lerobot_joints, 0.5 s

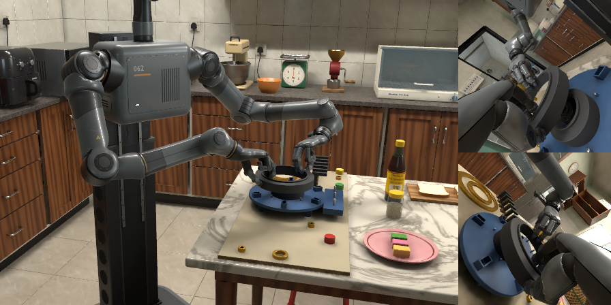R joints 31 16 -74 107 8 -42 11, 393 227 141, 34 28 -90, 12 93 34, 20, tips 17 29 123, 25 64 124, 6 66 125, -14 43 56. L joints -8 45 22 96 107 -99 -101, 412 400 141, 27 -36 -89, 11 93 -34, 20, tips 17 -28 123, 25 -63 125, 6 -66 125, -14 -43 56. Torso joints 700. Base. Camera 1419 -828 681, -72 63 -29, 66 75 2
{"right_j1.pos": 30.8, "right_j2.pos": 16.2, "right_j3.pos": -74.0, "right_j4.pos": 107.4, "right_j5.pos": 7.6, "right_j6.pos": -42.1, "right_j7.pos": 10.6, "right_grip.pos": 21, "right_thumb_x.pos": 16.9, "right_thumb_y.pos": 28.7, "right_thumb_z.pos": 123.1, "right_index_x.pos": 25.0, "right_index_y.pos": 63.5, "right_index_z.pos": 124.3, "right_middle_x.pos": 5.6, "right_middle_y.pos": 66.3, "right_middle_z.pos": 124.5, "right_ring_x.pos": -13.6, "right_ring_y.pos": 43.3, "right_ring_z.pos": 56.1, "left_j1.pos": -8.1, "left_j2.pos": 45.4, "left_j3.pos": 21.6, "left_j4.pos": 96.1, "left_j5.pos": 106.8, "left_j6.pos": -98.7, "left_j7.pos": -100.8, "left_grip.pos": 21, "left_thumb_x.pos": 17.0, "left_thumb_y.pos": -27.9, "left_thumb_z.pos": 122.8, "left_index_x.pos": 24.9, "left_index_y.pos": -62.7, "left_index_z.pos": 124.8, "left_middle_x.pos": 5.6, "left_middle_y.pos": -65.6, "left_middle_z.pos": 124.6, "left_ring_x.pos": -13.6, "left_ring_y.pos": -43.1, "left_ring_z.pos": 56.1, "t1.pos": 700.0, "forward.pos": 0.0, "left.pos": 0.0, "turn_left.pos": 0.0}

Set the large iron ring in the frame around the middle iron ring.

{"right_j1.pos": 30.3, "right_j2.pos": 8.3, "right_j3.pos": -77.8, "right_j4.pos": 96.0, "right_j5.pos": 4.4, "right_j6.pos": -35.7, "right_j7.pos": 10.3, "right_grip.pos": 5, "right_thumb_x.pos": 22.3, "right_thumb_y.pos": 62.8, "right_thumb_z.pos": 108.0, "right_index_x.pos": 24.1, "right_index_y.pos": 46.5, "right_index_z.pos": 117.8, "right_middle_x.pos": 5.6, "right_middle_y.pos": 47.5, "right_middle_z.pos": 115.6, "right_ring_x.pos": -13.4, "right_ring_y.pos": 43.4, "right_ring_z.pos": 56.1, "left_j1.pos": -11.9, "left_j2.pos": 44.9, "left_j3.pos": 25.1, "left_j4.pos": 88.7, "left_j5.pos": 106.1, "left_j6.pos": -99.9, "left_j7.pos": -108.6, "left_grip.pos": 5, "left_thumb_x.pos": 23.1, "left_thumb_y.pos": -61.7, "left_thumb_z.pos": 107.9, "left_index_x.pos": 22.9, "left_index_y.pos": -43.9, "left_index_z.pos": 117.6, "left_middle_x.pos": 5.6, "left_middle_y.pos": -48.1, "left_middle_z.pos": 116.9, "left_ring_x.pos": -13.5, "left_ring_y.pos": -43.2, "left_ring_z.pos": 56.0, "t1.pos": 700.3, "forward.pos": 0.0, "left.pos": 0.0, "turn_left.pos": 0.0}
